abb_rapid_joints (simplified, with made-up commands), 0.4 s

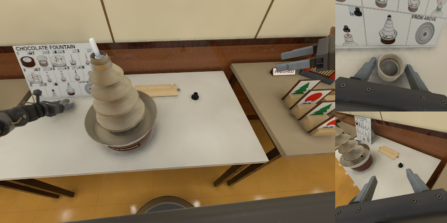R joints 135 87 -111 115 -54 25 -93, 491 -410 390, 55 61 -57, 74 -67 0, 73. L joints 59 49 -86 43 -9 20 -105, 729 532 24, 78 -25 -57, -31 -95 0, 73. Torso joints 672. Base. Camera 125 -7 641, 62 -6 -78, -9 -100 0
T_ROB_R: MoveAbsJ [134.5,86.9,-110.6,114.7,-54.4,25.4,-93.3], v10, fine, tool0;
T_ROB_R: g_MoveTo 72.7;
T_ROB_L: MoveAbsJ [58.9,48.9,-85.6,43.4,-9.4,19.7,-104.6], v10, fine, tool0;
T_ROB_L: g_MoveTo 72.9;
Set_torso [671.9];
Set_base [0.0,0.0,0.0];

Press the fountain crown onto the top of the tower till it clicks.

T_ROB_L: MoveAbsJ [59.0,48.9,-85.6,43.5,-9.4,19.6,-104.6], v10, fine, tool0;
T_ROB_L: g_MoveTo 47.4;
Set_base [-0.1,0.0,0.0];
